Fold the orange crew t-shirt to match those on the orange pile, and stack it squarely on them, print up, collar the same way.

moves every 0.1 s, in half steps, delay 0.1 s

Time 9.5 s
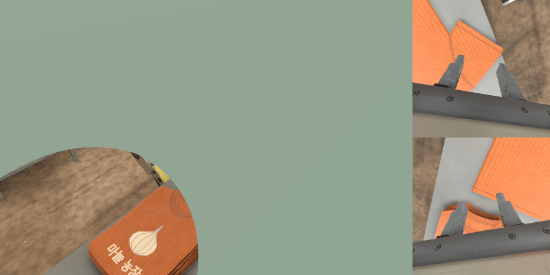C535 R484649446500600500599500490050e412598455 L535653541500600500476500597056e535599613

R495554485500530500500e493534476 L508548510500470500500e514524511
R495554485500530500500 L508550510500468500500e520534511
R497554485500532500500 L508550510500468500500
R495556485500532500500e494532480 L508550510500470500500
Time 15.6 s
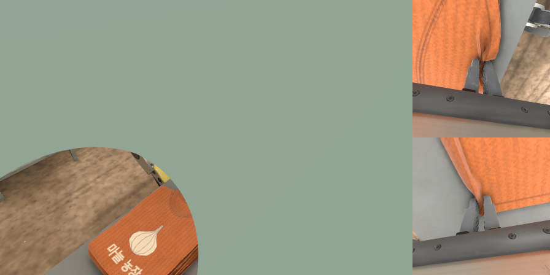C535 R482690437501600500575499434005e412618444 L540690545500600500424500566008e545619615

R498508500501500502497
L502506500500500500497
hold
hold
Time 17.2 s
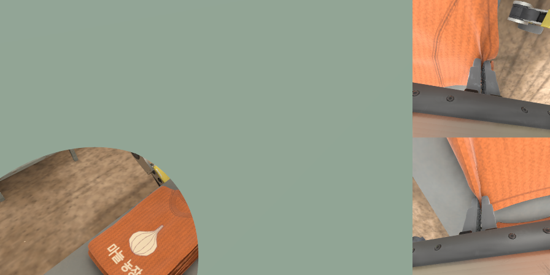C535 R472683446500600500575500434004e401615444 L533673552500600500425500566004e541616623

R472486524 L476468521
R471486526 L475468519
R469488526e469512499 L477470519e488490518
R469488526500500500500 L477472519e488490518
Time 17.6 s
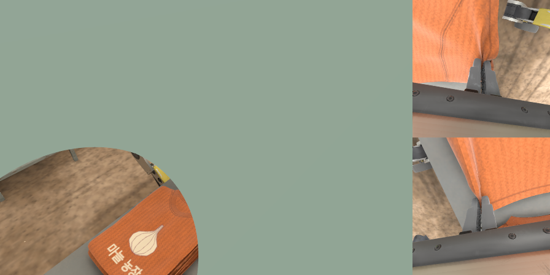C535 R466679452500600500575500434004e395616445 L528666556500600500424500566004e539614628

R469488526 L476472521
R471488526 L476472521
R469490528 L477474519
R466490529 L477476519
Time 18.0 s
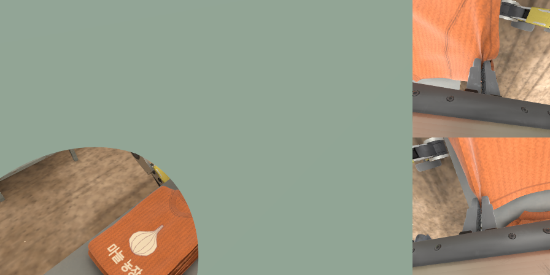C535 R459677457500600500575500434004e388617445 L522660561500600500425500566004e536614631

R466490529 L475476521
R471492526 L477480519
R477494519 L484486515
R487496511 L492492508
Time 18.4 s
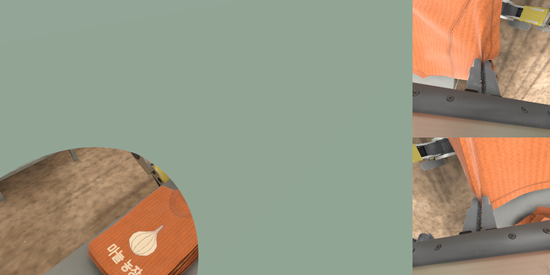C535 R453675463500600500575500434004e383619446 L518656565500600500425500566004e535614634

R495498505 L495496503
hold
hold
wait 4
R493498504 L489498510
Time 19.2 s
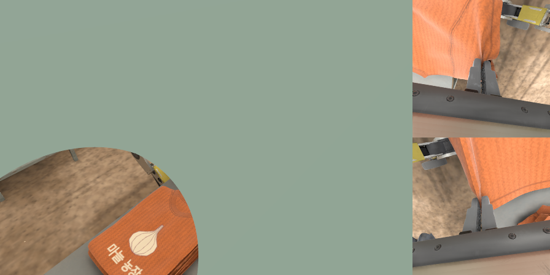C535 R452675464500600500575501434004e382619446 L517655565500600500425500566004e535613634

R486498507 L479494520
R486496505 L482490516
R493498503501500502500 L492490506501500502500
R500500500503500505500 L511490490e497486493
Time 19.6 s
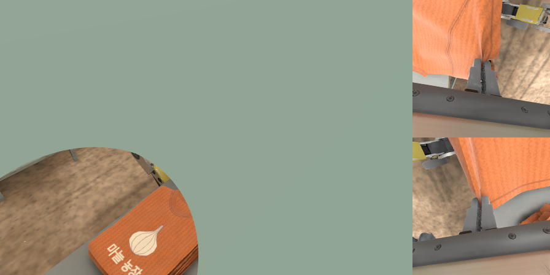C535 R450674465500600500575501434004e380619447 L514654568500600500425500566004e534614636

R505500495503500505500 L526488477503500505500
R510500492505500505500 L536488468
R511500490505500505500 L544490463503500503500
R511500490505500505500 L543494465503500503500
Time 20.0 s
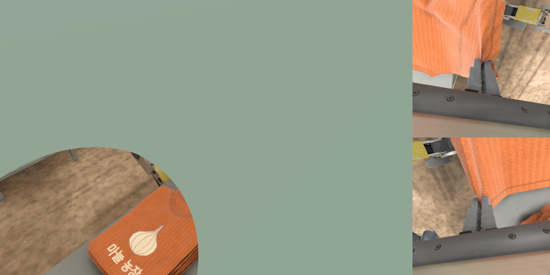C535 R451674464496600504575506434004e383618446 L520651563497600502425496566004e535610630

R510502492506500508500e521486499 L538498468503500505500
R510502492506500508500 L536502469505500505500
R511504490506500508500 L534504471506500508500
R511506488508500510500 L532504471506500508500
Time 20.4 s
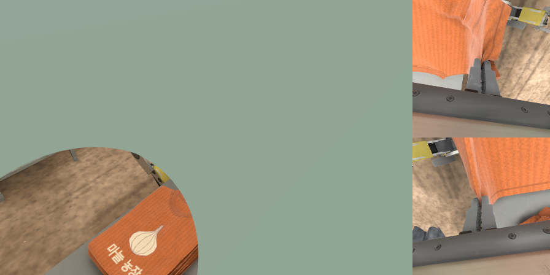C535 R454674462490599508574513434004e388616446 L528651556493600506425491565004e538608622

R513508491508500510500 L534506471506500508500e507490461
R513508491508498510500 L533508473508500508500e507490461
R511508490508500510500 L531508472508500508500e510496459
R510508492508500508500 L531510472506500508500e510500459
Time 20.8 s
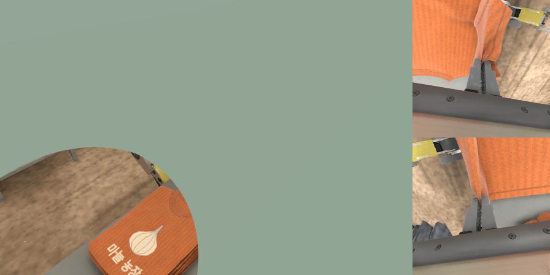C535 R456676459483597514573523436004e395616445 L536652549486598512426482564004e540606613

R508508492508500508500 L531512474506500508500e509502461
R508506494508500510500 L530516476506500508500e510504459
R508508494508500510500 L530520476506500508500e508506459
R508508494510500511500 L528522476506500508500
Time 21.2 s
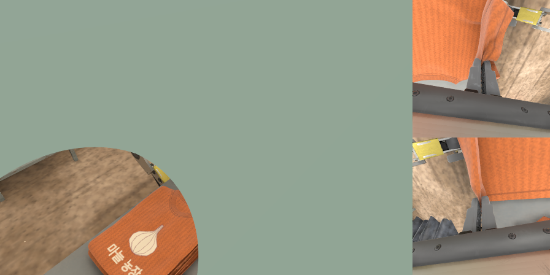C535 R458678458476595520571532437004e400616444 L542656543480597517427474563004e542607604

R508508494510500511500 L526524475506500508500
R508508494508500510500 L528528476506500508500
R506510493508500510500 L526528477506500508500
R505508495506500508500 L521524482507500506500
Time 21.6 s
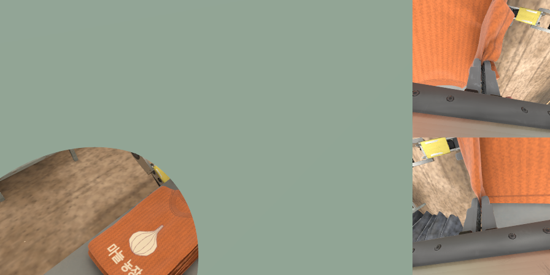C535 R460680456469591527568541440004e406618444 L549661538474594522429466562004e544611594

R503506497505500505500 L513518487505502503500
L508510494501500502500
L502502499
hold
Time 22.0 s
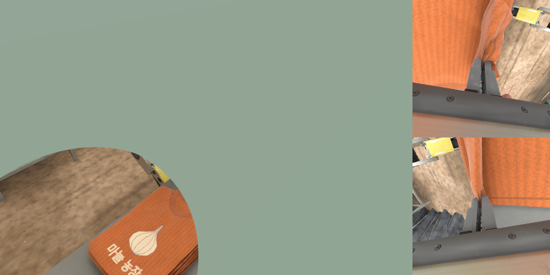C535 R460681456466589530567545441004e408618443 L551665536472593525430462561004e544612591

hold
hold
hold
R502502499501500502500 L505506495
R502504499 L511516490501500502500
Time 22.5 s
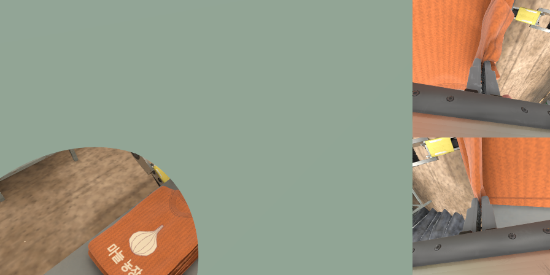C535 R460681455466589530567546441004e409618443 L552665535472593524430463561004e544613590

R505506497503500505500 L516524485505502505500
R505508497505500505500 L518528484505502505500
R505510495505500505500 L520530484505500505500
R505510497505498505500 L520530484505500505500
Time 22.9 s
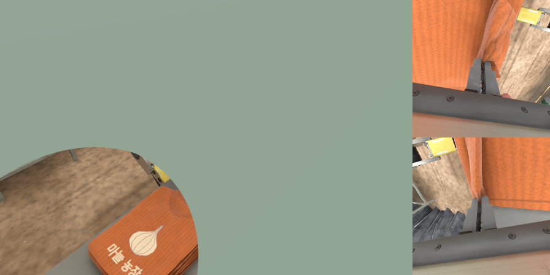C535 R461683455463587533565550443004e412620443 L555671532468591528432458560004e545617583

R505508497505498505500 L518530484503500505500
R503510497505500505500 L516532485503500503500
R503510497505500505500 L515534487503500503500
R503510497503500505500 L516534485503500503500
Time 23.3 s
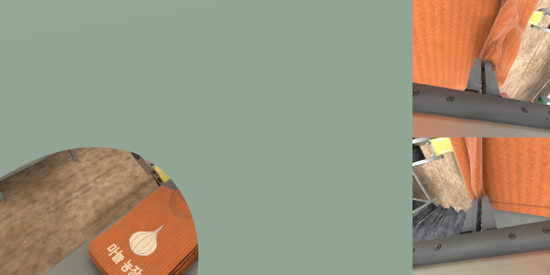C535 R462685454459584536564554445004e415622443 L559678528465589530433454559004e545623576

R505510497503500503500 L517534488503500505500
R503510497503500503500 L515532489503500503500
R503508497 L511528490503500503500
R502506499501500502500 L506520493
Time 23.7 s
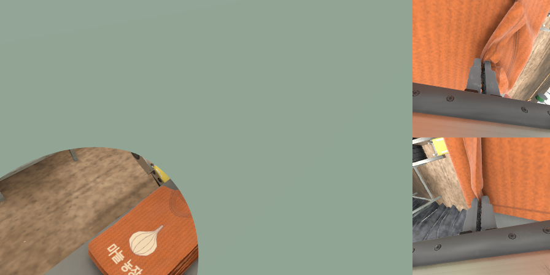C535 R463687453457582537562557446004e417623443 L562685526463587532435451557004e543629568

R500504500 L503510497
hold
hold
hold
hold
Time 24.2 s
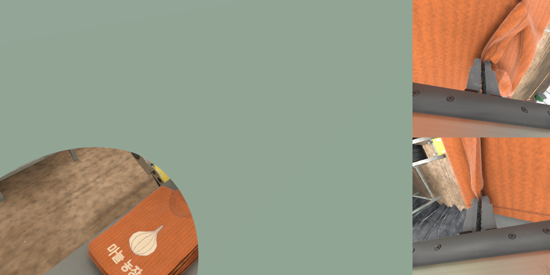C535 R463687453457582538562557446004e418624443 L563686525463587532435451557004e543630567

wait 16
R505500495495500495500e498490501 L507502496497500495500
R513500491490500489500e493486503 L513502491492500490500
R513498489489500487500e487488501 L515502489489500487500
R513498489489502487500 L515502489489500487500
